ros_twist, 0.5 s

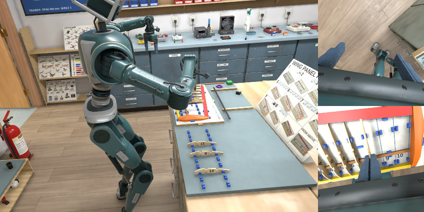R 411 -158 84, 0 0 -100, -18 -98 1, 2. L 333 445 193, 0 1 -100, 40 -92 -1, 110. Base. Camera 60 -1142 637, 16 86 -49, 97 -22 -6

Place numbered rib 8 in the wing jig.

right_twist: {linear: {x: 0.002, y: 0.010, z: -0.023}, angular: {x: 0.00, y: 0.00, z: 0.01}}
right_gripper: {position: 0.000}
left_twist: {linear: {x: 0.000, y: 0.000, z: 0.000}, angular: {x: 0.00, y: 0.00, z: 0.00}}
left_gripper: {position: 0.110}
cmd_vel: {linear: {x: 0.000, y: 0.000}, angular: {z: 0.000}}
